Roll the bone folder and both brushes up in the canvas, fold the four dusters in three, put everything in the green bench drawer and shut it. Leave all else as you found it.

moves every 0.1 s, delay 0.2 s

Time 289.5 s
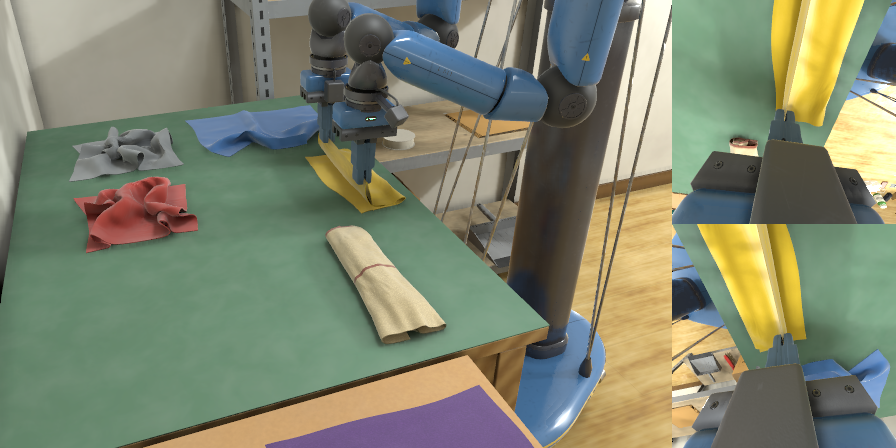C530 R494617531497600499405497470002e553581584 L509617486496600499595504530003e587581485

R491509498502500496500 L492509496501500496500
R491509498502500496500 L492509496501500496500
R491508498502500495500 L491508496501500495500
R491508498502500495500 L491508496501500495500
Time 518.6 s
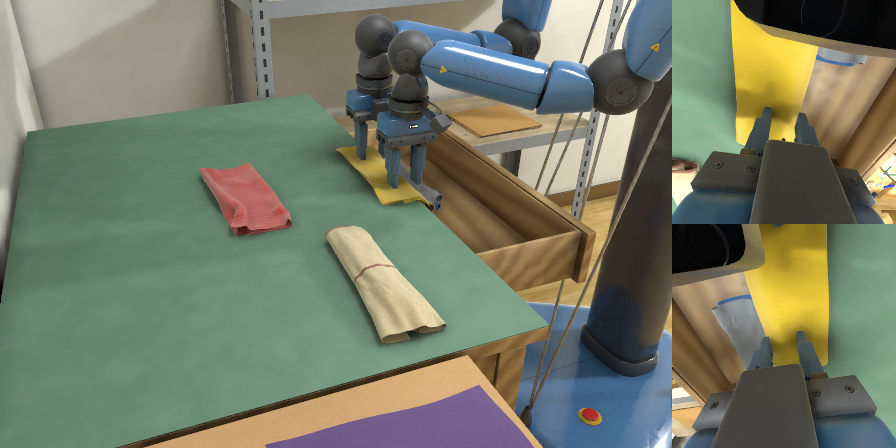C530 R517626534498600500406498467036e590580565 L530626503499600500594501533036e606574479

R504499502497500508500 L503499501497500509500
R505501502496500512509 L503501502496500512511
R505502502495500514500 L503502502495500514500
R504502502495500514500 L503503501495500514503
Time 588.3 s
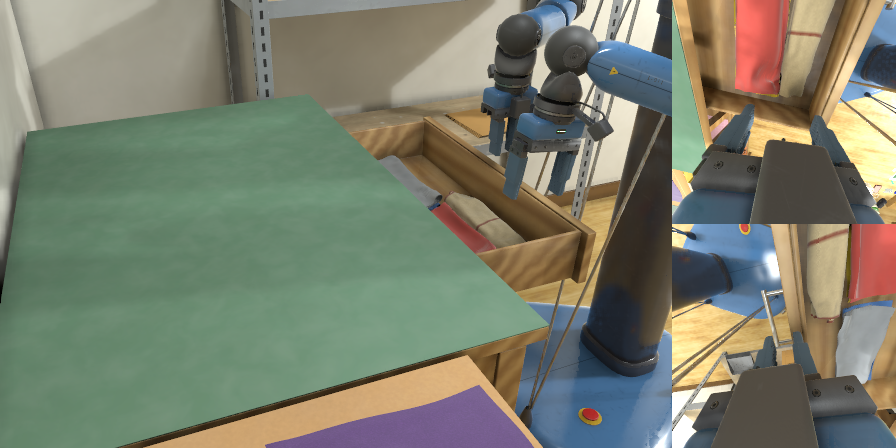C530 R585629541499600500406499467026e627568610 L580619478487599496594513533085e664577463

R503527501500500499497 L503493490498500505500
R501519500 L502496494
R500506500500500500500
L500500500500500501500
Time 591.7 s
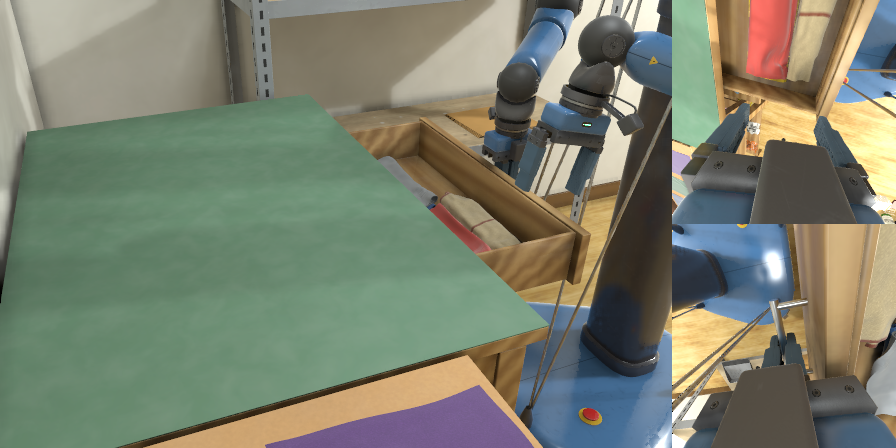C530 R586652541499600500406499467010e625570608 L583615471477597492592525532094e673574463

R476500492498501507500
R475500491497501508500
R475500491497501509500
R475500491497501509500
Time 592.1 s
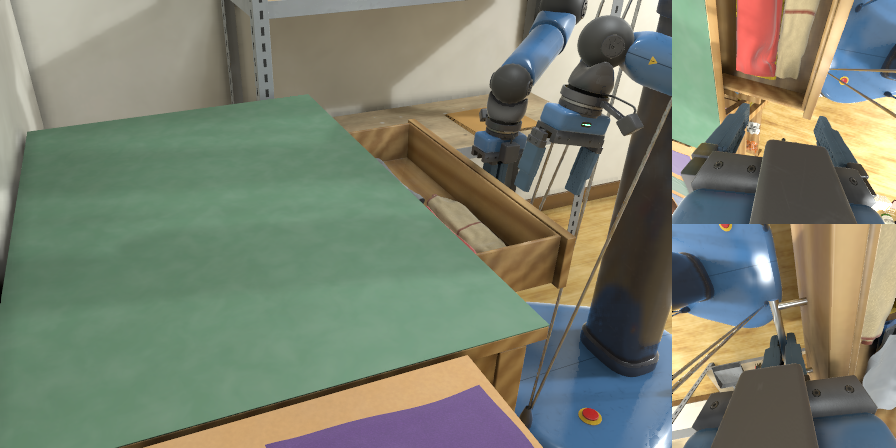C530 R580652539493600497406493467010e626571604 L583615471477597492592525532094e673574463

R475500491497501508500
R476500492497501509500
R476500492497501510500
R476500492497501510500
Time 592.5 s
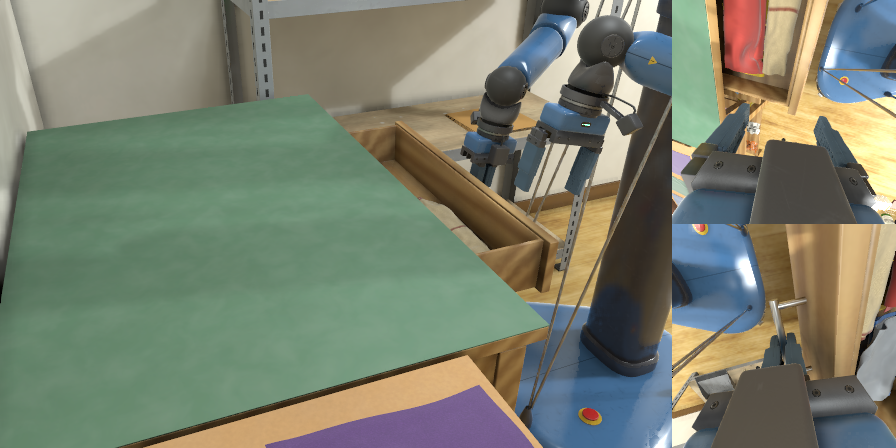C530 R570652536482598493407480468010e626572602 L582615471477597492592525532094e673574463

R476499492496501510500
R477499492496501510500
R477499492497501511500
R478499492497501511500
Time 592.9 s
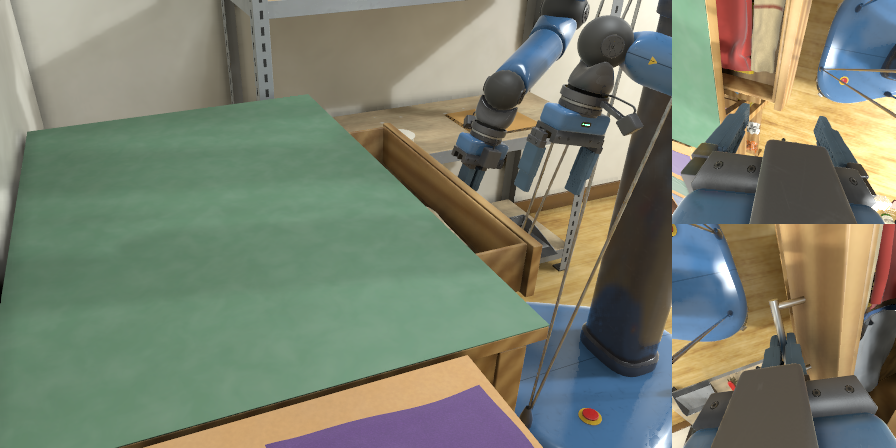C530 R562652533469595489411467469010e626572601 L582615471477597492592525532094e673574463

R478499492496501510500
R478499492496500510500
R478499492496501510500
R478499492496501510500
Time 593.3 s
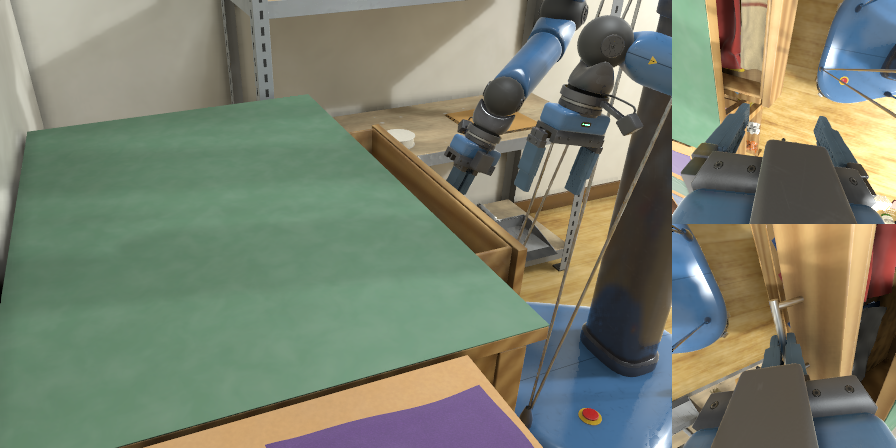C530 R555652530457589485416454471010e625573600 L582615471477597492592525532094e673574463

R478499492497501509500
R478499492497501509500
R479498492496501509500
R479498493496501509500
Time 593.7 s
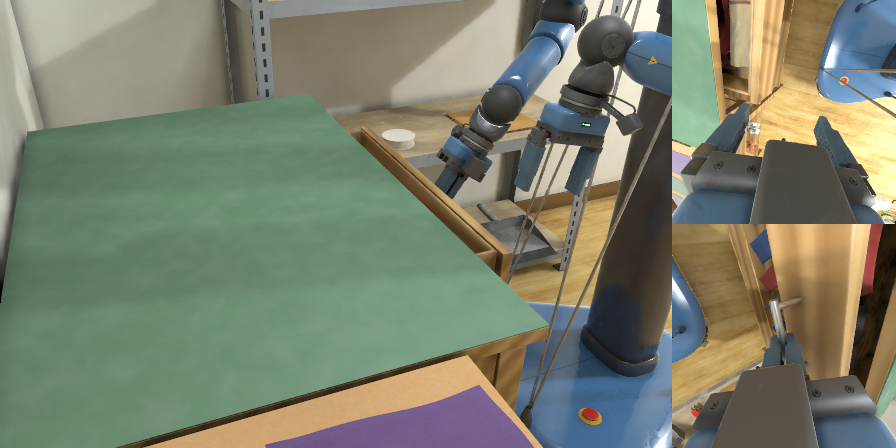C530 R549651528447583482422444473010e624574598 L582615471477597492592525532094e673574463

R479498493496501509500
R480498493497501507500
R481498494
R481498494499501503500
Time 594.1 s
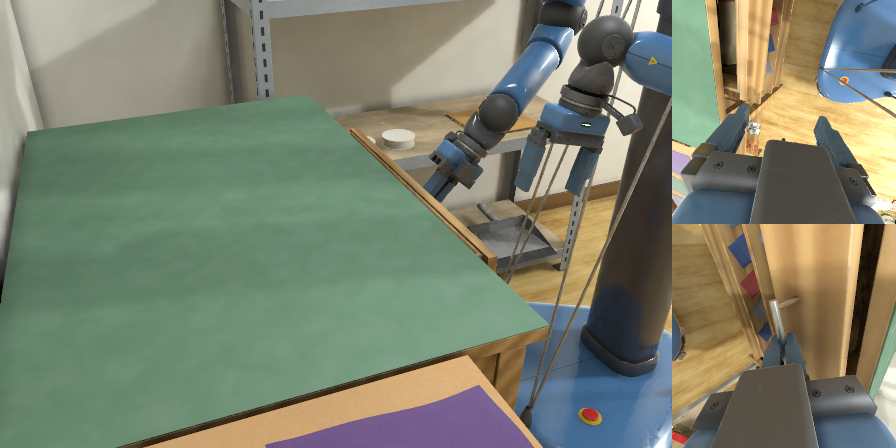C530 R542651526438575478429434475010e623575596 L582615471477597492592525532094e673574463

R481498494
R482498494499501503500
R484498495
R486498495
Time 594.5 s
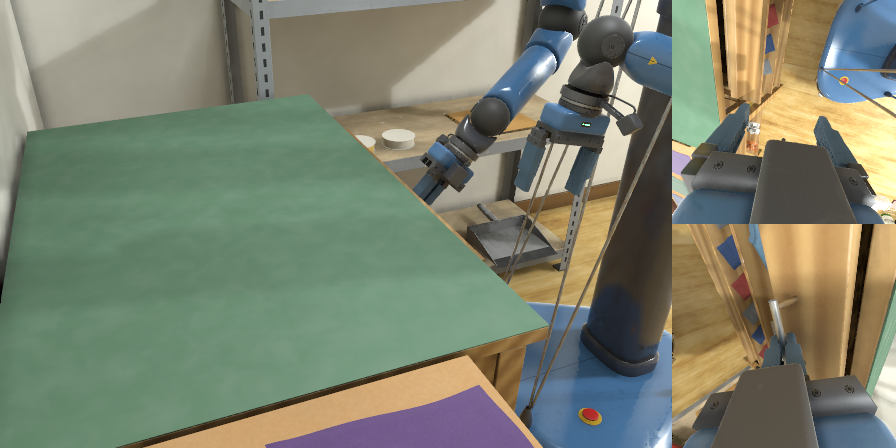C530 R536651524435573477431431476010e622576592 L582615471477597492592525532094e673574463

R487498496
R488498496
R489498497
hold
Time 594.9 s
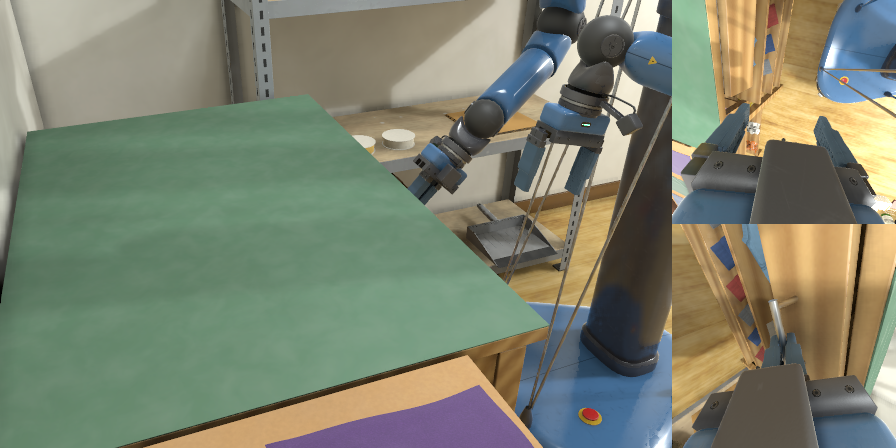C530 R532651522434572477432431476010e621577589 L582615471477597492592525532094e673574463

R493498498
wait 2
R493498498
R490498497499500502500
R489498497
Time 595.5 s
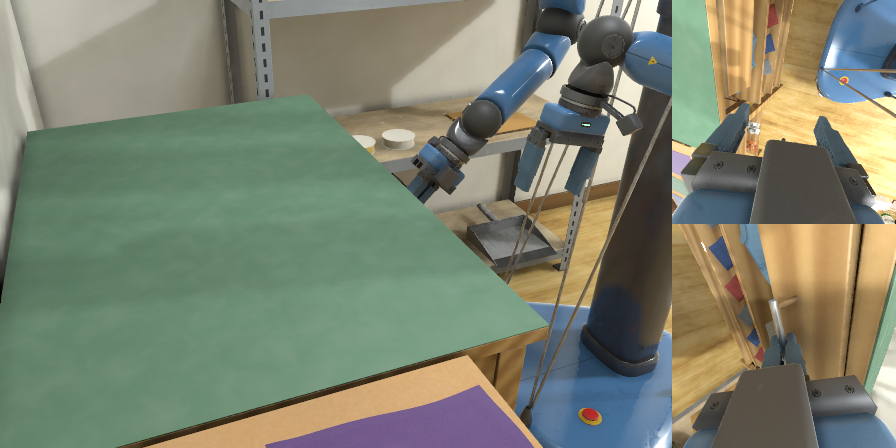C530 R531651522434572477432431476010e620577588 L582615471477597492592525532094e673574463

R489497497
R489497497
R488497496499501502500
R488497496
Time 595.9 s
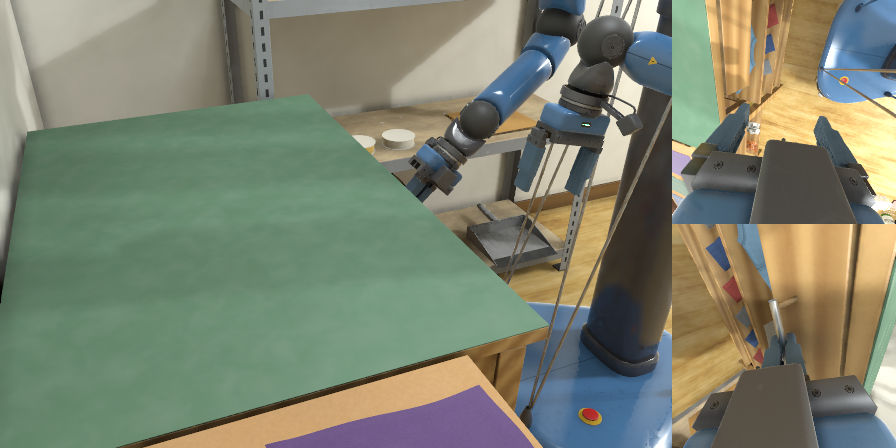C530 R530651522434571477433430476010e620577587 L582615471477597492592525532094e673574463

R488496496
R488496496
R488496496499501502500
R489496497
